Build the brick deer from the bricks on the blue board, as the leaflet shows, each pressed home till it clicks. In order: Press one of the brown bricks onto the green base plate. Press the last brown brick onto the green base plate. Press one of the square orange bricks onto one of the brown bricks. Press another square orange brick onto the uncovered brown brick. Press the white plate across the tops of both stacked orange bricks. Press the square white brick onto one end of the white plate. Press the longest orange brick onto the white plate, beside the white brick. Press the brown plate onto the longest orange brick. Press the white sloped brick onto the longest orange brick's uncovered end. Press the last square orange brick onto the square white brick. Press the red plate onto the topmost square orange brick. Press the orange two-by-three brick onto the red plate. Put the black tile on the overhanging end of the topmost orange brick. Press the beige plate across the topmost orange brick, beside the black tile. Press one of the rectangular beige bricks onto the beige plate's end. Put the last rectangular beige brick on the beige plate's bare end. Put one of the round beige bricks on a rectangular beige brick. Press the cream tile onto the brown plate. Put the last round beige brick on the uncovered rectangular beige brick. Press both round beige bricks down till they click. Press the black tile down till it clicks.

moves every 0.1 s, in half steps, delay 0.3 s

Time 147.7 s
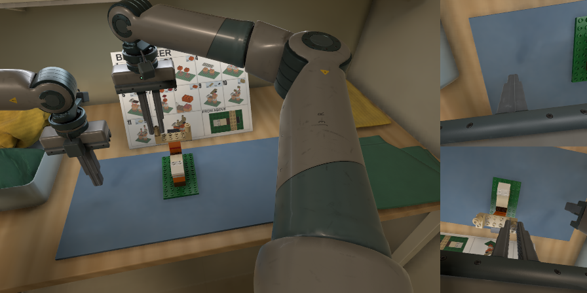C542 R455607385500600500402500479015e533550352 L417633364500600500598500520000e341549330

hold
R501500497500500500513
hold
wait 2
R501482497
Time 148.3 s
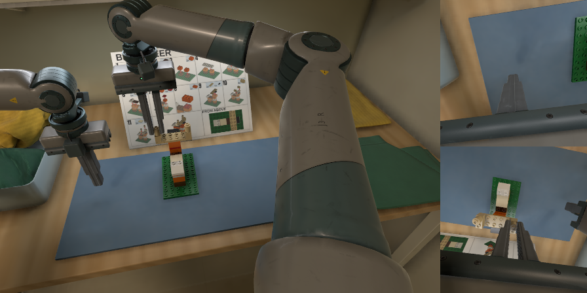C542 R455608385500600500402500480016e533550352 L417633364500600500598500520000e341549330

R502456499e496474498
R517442501e504466495
R545448508500502500500e531474489
R559476509500504500540e542494489
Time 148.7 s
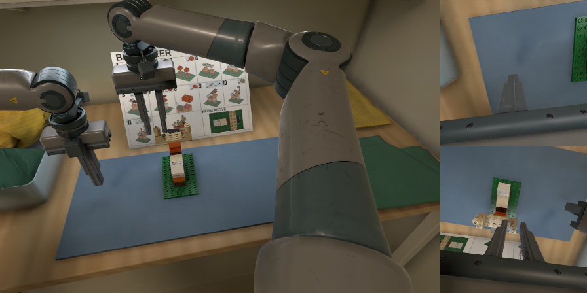C542 R455607385500600500402500480028e533550352 L417633364500600500598500520000e341549330

R552506509500504500540e539510491
R531524505500502500524
R514524501
R503518498
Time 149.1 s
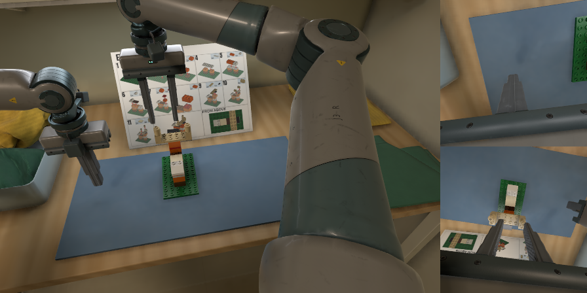C542 R462599386500600500402500481060e537545350 L417632364500600500598500520000e341548330

R501516497
R501518497
R501518497
R501518497
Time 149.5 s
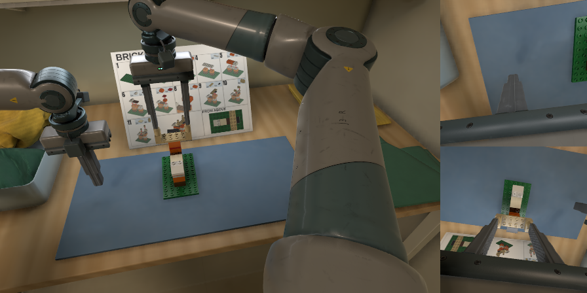C542 R464604387500600500402500481069e540548350 L417632364500600500598500520000e341549330

hold
R502512499
R502498499
R502492499
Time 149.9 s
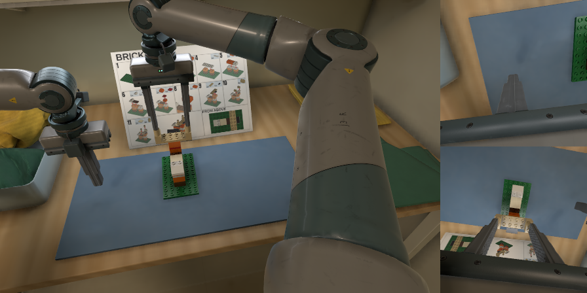C542 R464604387500600501402500481069e540548350 L417632364500600500598500520000e341549330

hold
R501492497
hold
hold
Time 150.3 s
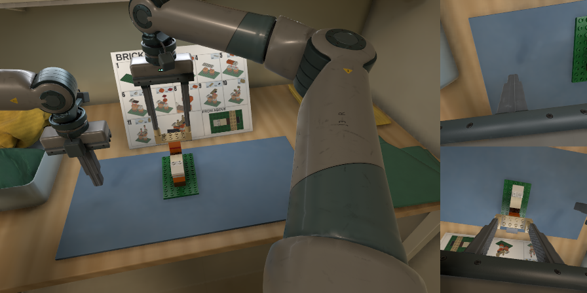C542 R464604387500600500402500481069e540548350 L417633364500600500598500520000e341549330

hold
R500464500500500500531 L501500497500500500540
R499426503 L501500497500500500540
R500392507e481442495 L501498497500500500540
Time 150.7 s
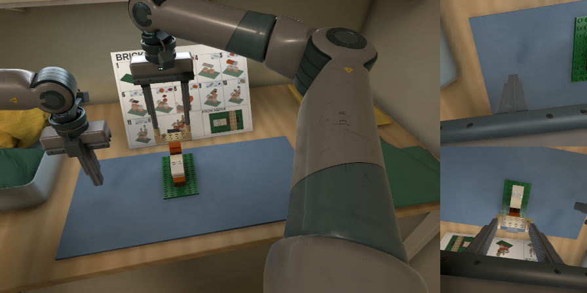C542 R464603387500600500402500481069e540548350 L417632364500600500598500520000e341549330

R499382510e472420491 L499498498500500500540
R501394513e472418489 L499498498500500500540
R500418516e473436490 L499498498500500500519
R503452512
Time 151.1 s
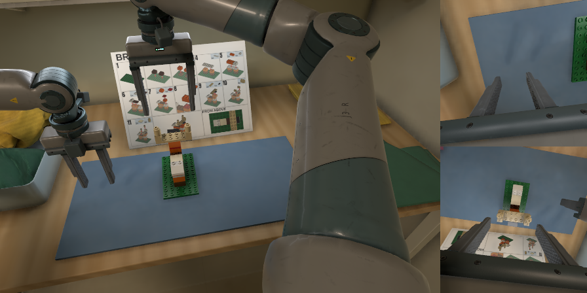C542 R465591388500600500402500482100e539542349 L417633364500600500598500520069e341549330

R501478506
hold
hold
hold
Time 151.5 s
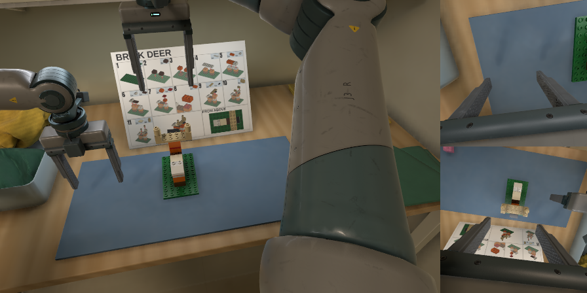C542 R464578391500600500402500481100e535530347 L417632364500600500598500520100e341548330

R495528508500500500460
R491560517500500500460
R489598521500500500460
R491616520500500500460
R492622514502500499460e497564514
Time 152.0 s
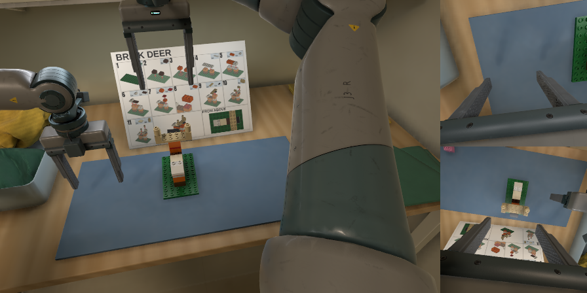C542 R464578391500600500402500481086e535530347 L417632364500600500598500520100e341548330

R493616509502500499481
R496598505 L501498497
R498576501501500502500
R500550500
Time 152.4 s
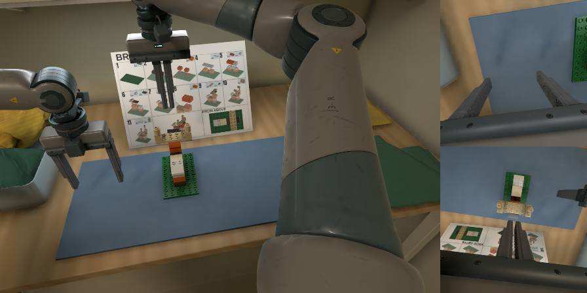C542 R462597395500600499402500481001e534541350 L417633364500600500598500520100e341549330

R500528500
R500516500
R499512498
R501508497
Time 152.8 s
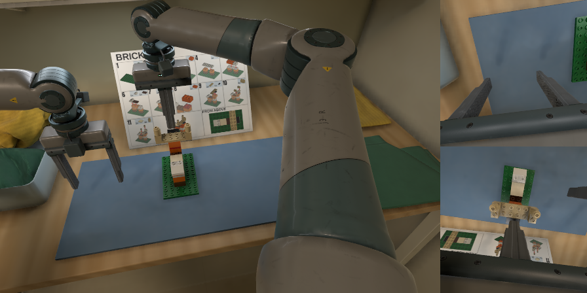C542 R462613396500600500402500481000e535549351 L417633364500600500598500520100e341549330

R501508497
hold
R501506497
R501500497
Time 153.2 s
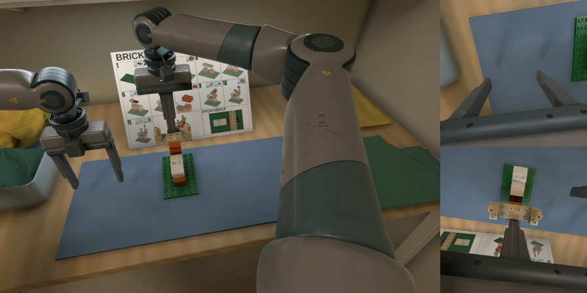C542 R462615396500600501402500481000e535550351 L417632364500600500598500520100e341549330

R501494497
R501492497
hold
hold
hold
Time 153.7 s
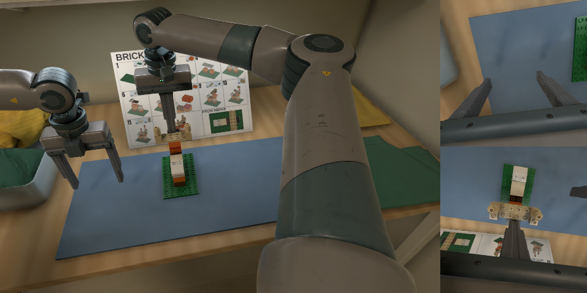C542 R462615396500600500402500481000e535550351 L417633364500600500598500520100e341549330

hold
R501464497500500500540
R501428495500500500540
R502392492500500500540e491442493
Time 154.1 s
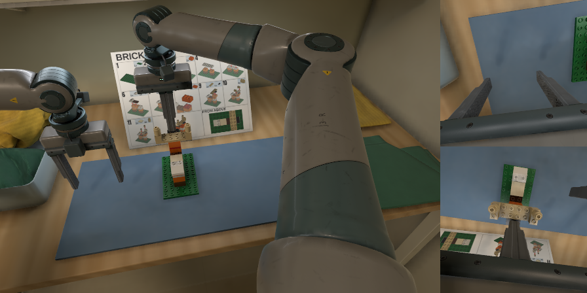C542 R462614396500600500402500481000e535550351 L417633364500600500598500520100e341549330

R505376485500500500540e490432492
R508370481500500500540e491428489
R508376479500500500529
R510398478
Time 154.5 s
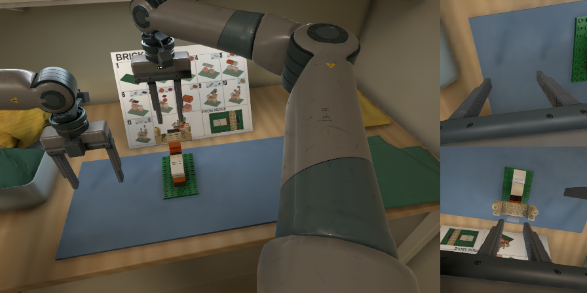C542 R462602396500600500402500481056e534541350 L417633364500600500598500520100e341549330

R510422478
R509454483
hold
hold
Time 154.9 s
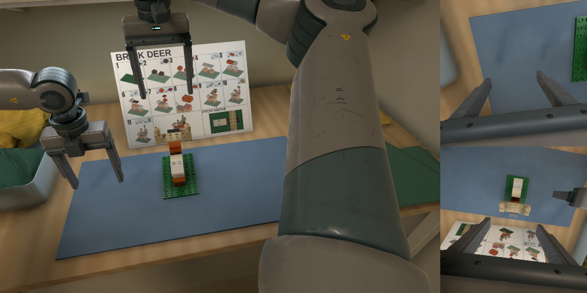C542 R463583393500600501402500481101e534533348 L417633364500600500598500520100e341549330

hold
hold
hold
hold
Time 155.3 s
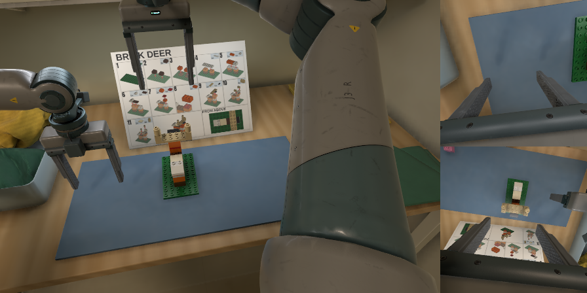C542 R465578391500600500402500481101e535530347 L417633364500600500598500520100e341549330

hold
hold
hold
hold
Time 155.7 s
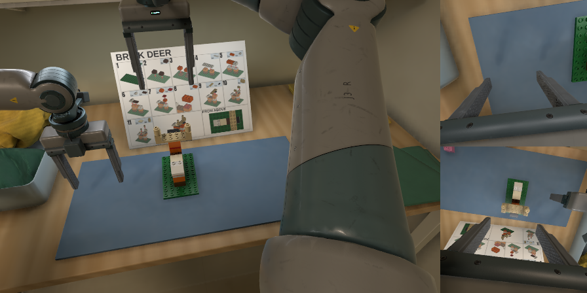C542 R465578391500600500402500481101e535530347 L417633364500600500598500520100e341549330

hold
hold
hold
hold
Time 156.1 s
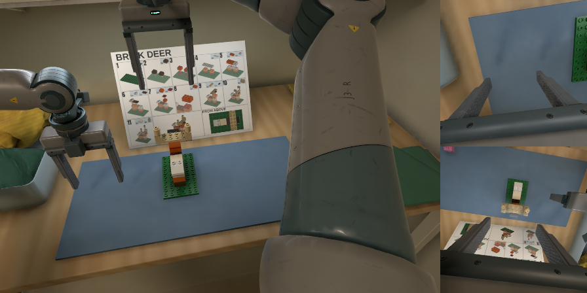C542 R465578391500600500402500481101e535530347 L417633364500600500598500520100e341549330

done
